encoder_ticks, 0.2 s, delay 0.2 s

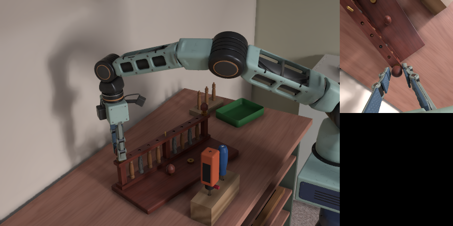R joints -36 59 -34 56 30 73 133, 638 233 161, -1 0 -100, -81 58 0, 37. Torso joints 428. Base. Camera -139 1143 938, 47 -74 -48, -85 -52 -4
1636,2714,1659,2688,2391,2879,3557,37,428,0,0,2048

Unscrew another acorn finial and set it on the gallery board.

1637,2714,1661,2688,2390,2879,3554,17,428,0,0,2048
